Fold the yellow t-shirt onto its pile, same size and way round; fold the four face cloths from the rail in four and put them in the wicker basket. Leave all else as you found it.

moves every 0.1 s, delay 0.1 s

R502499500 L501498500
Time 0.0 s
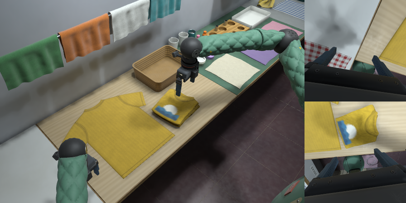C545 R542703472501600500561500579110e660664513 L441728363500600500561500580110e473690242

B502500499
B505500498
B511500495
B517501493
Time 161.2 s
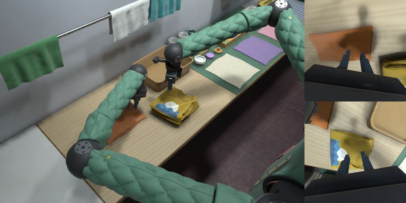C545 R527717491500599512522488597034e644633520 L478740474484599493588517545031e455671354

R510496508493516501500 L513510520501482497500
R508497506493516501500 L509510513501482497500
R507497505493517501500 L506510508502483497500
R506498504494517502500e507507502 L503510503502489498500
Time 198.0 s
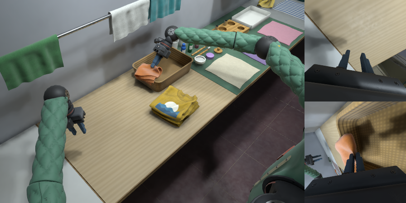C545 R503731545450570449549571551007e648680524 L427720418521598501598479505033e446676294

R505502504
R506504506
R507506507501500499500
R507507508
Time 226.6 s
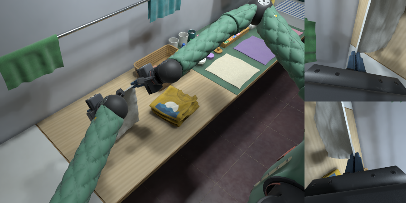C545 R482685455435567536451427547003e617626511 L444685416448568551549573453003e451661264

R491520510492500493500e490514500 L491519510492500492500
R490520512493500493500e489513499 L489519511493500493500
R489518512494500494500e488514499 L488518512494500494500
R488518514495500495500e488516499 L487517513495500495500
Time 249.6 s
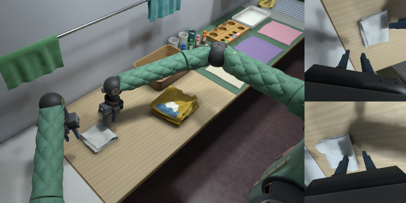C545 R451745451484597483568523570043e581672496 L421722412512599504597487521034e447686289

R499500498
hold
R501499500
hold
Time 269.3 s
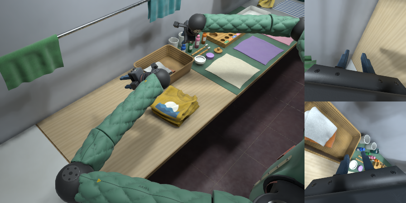C545 R546696567479577561496437578037e684654524 L471697476427548548543588477037e450676339

R505487503515491502500 L520487529508505511500e510498530
R506488504515492502500 L519488529508505511500e510500528
R505488504515492502500 L519489529507505510500e512502530
R505488505515491503500 L519489528507505510500e511502527
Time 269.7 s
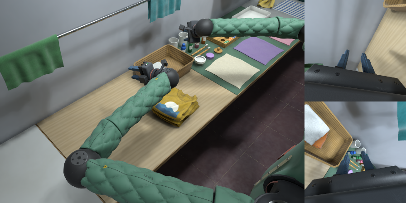C545 R548692569469561573489421561037e692655523 L479692489424530558527595485037e454675350

R504489504516491503500 L520489528508505511500e512501528
R505490505516491502503 L519490527508505511503
R504490504515491502500 L518489527508505511500
R504491504515492502500 L518489526508504511500
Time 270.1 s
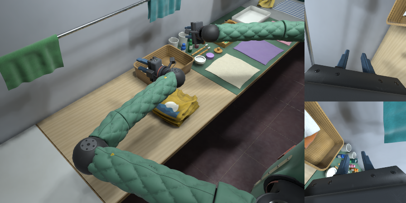C545 R550688572457543580486410541038e700658521 L487689501425513565511599493037e458674360

R503491503515493504500 L517490526508503511500e515501528
R502491504515494506500 L517490525508503510500
R502492505514495508500 L516490524508502509500
R501492506514496510500 L514491524508501508500
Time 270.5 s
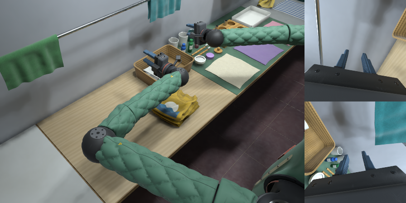C545 R551685574447523582488403519040e706661519 L494685513428494569496600504040e463674371

R500492507514496511500 L513491524508500508500e520503530
R498491507514496512500 L513491525508500508500
R497491508513496512500 L512490526508500509500
R496492508513497511500 L510492525508501509500
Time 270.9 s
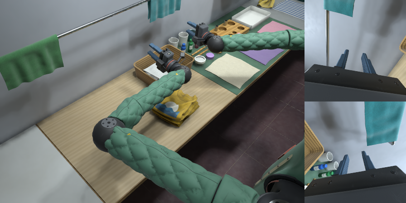C545 R551683578441499581502400500040e709667518 L500682524430478568484598515040e470674381

R495491509514497511500 L509492525509501508500e523505528
R495492509514497512500 L508492525509500508500e525504529
R495492510514496512500 L509491525508500508500e526504529
R494493510513496511500e479514505 L508492524508500508500e527506529
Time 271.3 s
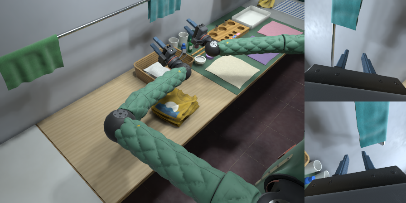C545 R549680582440474576518403482040e706673519 L504679535434461564472592527040e478675392

R493493510513497511500 L507491524508500508500e528506528
R493492510513497511500 L507492524508500509500e530507528
R494494509512497510500 L505494522507500508500e530507527
R495494508511498509500 L505494518506500506500
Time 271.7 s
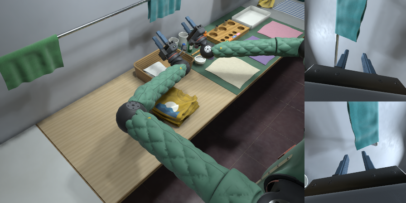C545 R547678587442452566534412466040e699678521 L507676546439447559462585537040e488676401

R496496504508498507500 L504495512505500504500
R498496501505499504500 L502496506503500503500
R499497499 L501497502
hold
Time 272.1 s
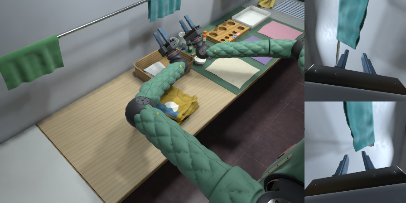C545 R545677590446439558544421458040e693681522 L508675553443438555456579543040e494676407

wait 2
R500498499
hold
L499499497
R499497498
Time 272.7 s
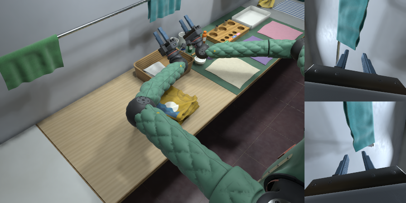C545 R545677590446439558544421457040e693681522 L508675553444438555455579543040e495676408

L499498497
hold
L500498498
hold
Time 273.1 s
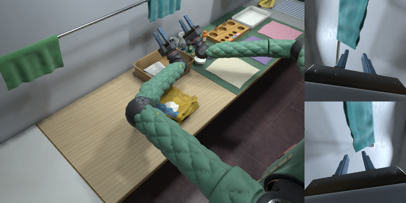C545 R544677590446439558544421457040e693681522 L508675553444438555455579543040e494676407

R500497499 L500498498
R499496499 L499497499
R497494500 L498494501
R495492502 L496492503
R494490504 L495490504
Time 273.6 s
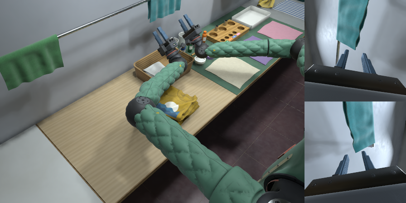C545 R544676591446439558544421457040e692681522 L507674553444438555455579543040e494676407

R492489505 L494489505
R491488506 L493488506500501500500
R491487506 L492488507
R491487506 L493488506
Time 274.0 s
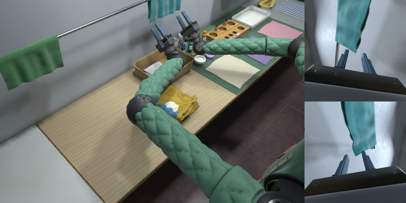C545 R540672594446439558544421457040e689680523 L504671556444438555456579543040e495675408

R491487506 L493487506
R492487506501500501500 L493488506e513500511
R493488504e482499503 L494489506e514499511
R494491503 L496490504
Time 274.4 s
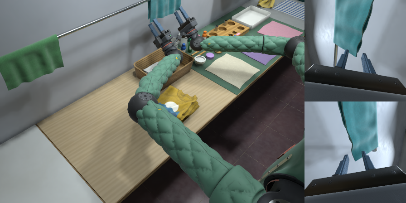C545 R537668597446438557545422457040e685679523 L501666560444438555456579543040e496673409

R496492501 L497492502
R497495500
L499497499
hold
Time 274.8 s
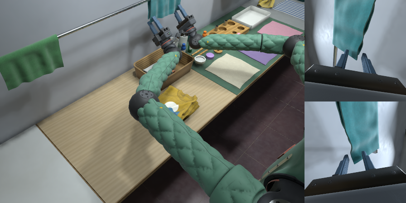C545 R535666598446438557545422457040e683678524 L500665561444438555456579543040e497671410

hold
hold
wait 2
R501498497
hold
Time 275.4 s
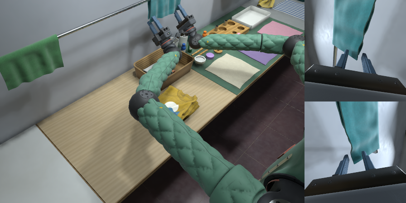C545 R535666598446438557545422457040e683678524 L500664561444438555456579543040e497671410

hold
hold
R499497499
R498496499
R496494500499500500500 L500498498501500499500
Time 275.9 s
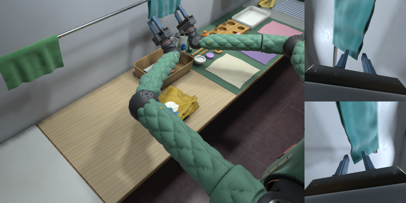C545 R535666598446438557545422457040e683678524 L500664561444438555456579543040e497671410

R496494500
R496494500
R498495499500500499500
R499496499
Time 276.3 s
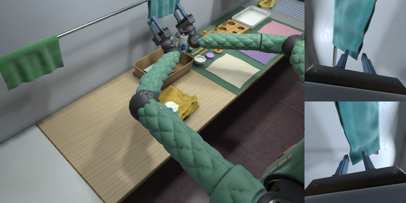C545 R534665599446438558544421457040e682678524 L500664561443438555456579544040e498671410

hold
hold
R500498498500500500486 L500498498500500500486
hold
hold
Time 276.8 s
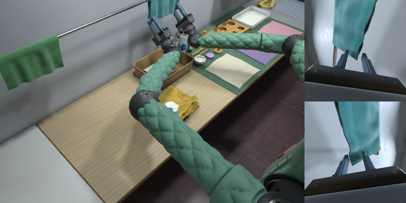C545 R533664599446439558544421458040e682677524 L500664561443438555456579544040e498671410

hold
hold
hold
R500498498501500500490 L500498498500500500490
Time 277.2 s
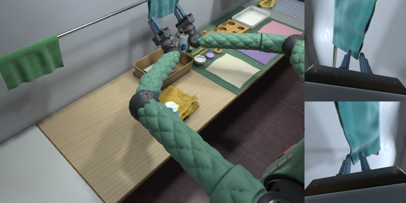C545 R533664599446439558544421458026e682677524 L500664561443438555456579544026e498671410

R500498498501500500490 L500498498500500500490
R500498498500500500497 L500498498500500500497
hold
R500497498
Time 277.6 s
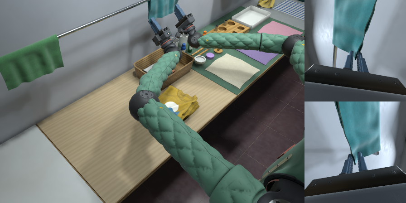C545 R533664599446439558544421457016e682678524 L500664561443439555456579543013e498671410

hold
R500497498500500500494 L500498498500500500494
R500498498500500500494 L500498498500500500487
R500498498500500500495
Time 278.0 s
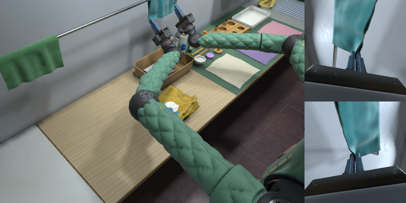C545 R533664599446439558544421457004e682677524 L500664561443439555456579543004e497671410

hold
hold
hold
hold
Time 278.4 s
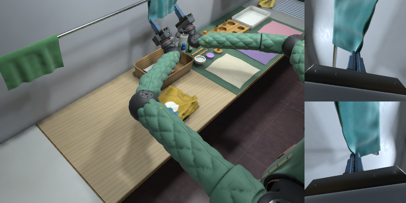C545 R533664599446439558544421458003e682678524 L500664561443439555457579543003e497671410

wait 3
R503498496 L503498495
R507498492 L506498492
R513497486500499499500 L511498487499500499500
R517496481499499498500e518498497 L515498483498500498500
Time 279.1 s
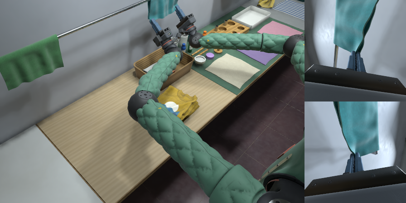C545 R535664597446439558544421458003e683678524 L501664560443439555457579543003e497671410

R521496475498499497500e524496496 L519497477497500497500
R522496472498499496500e525496495 L519496474497500497500e492501494
R522498470498499496500e526497494 L519496471497500497500e491500493
R521497469497498495500 L517496470497499497500e491501492
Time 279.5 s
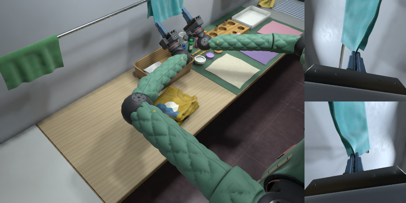C545 R544664588442444559540417461003e695675522 L509664551441444558460583539002e491670405

R517497469495498493500 L515498470494500494500e489502490
R514495471493497491500 L512497471492500491500e489501490
R510494470492497490500 L510495470491500490500
R509496469491497489500 L508496469490500490500
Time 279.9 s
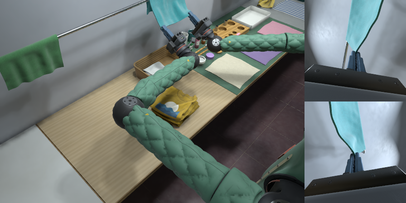C545 R551663576435455561532411469003e709671518 L515663539436456563469590531002e484668399

R506494468490497489500e517486494 L505493468490500490500
R504494468490497489500 L504494467491500490500
R502494468491497489500 L501495466491499490500
R500495468491497489500e504495498 L500495467490499490500e487499484
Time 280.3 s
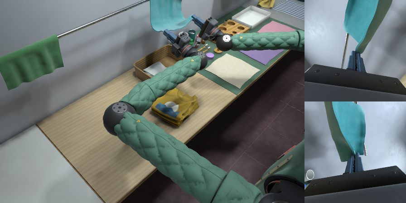C545 R554661563427474563519403482003e718666515 L518662526431474568482597518002e477667391

R497496469491497489500e502487499 L496495467490500490500e486498483
R495497469490497489500 L494496468490500490500e486499482
R492496468492497491500 L490498467491500491500
R489498466492497492500 L488497465493499492500
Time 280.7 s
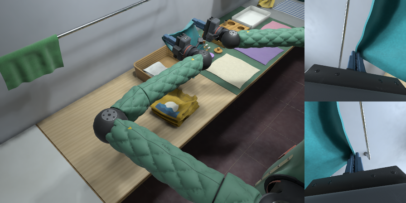C545 R553661550422494562505400496003e722661513 L516661513429494570496600504002e470666382

R486497465493497493500e485487506 L486497465494500493500e484502475
R485497465494497494500 L485498465494500494500e484500474
R484498466494498494500 L483498465494500495500
R484499465494498494500 L483499464495499495500
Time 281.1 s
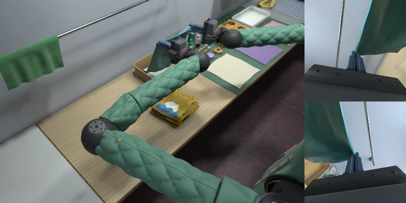C545 R547660537419506559496400505003e718656515 L510660499429507570505600495002e463665371

R483499466495497495500 L482499465495499495500
R482497466495497495500 L481498466495500494500e486501470
R481498466494498495500e470487508 L480499466495500494500
R480499466494498495500 L480499466495500495500
